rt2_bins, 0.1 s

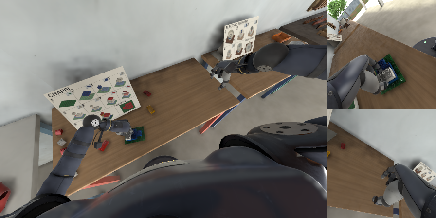R 398 -372 317, 0 0 -100, 100 0 0, 39, tips 15 10 125, 15 84 126, 6 43 74, -10 41 66, -21 39 60. L 372 131 48, 0 0 -100, 9 100 0, 15, tips 16 -26 124, 15 -67 125, 6 -45 63, -10 -43 56, -22 -42 51. Base. Head -17 60. Camera 114 -20 706, 48 -15 -87, -29 -96 0

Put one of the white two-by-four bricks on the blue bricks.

0 128 128 128 128 128 128 152 128 128 128 128 128 128 128 128 128 128 128 128 128 128 128 128 128 128 128 128 128 255 128 128 128 128 128 128 128 128 128 128 128 128 128 128 128 128 128 128 128 128
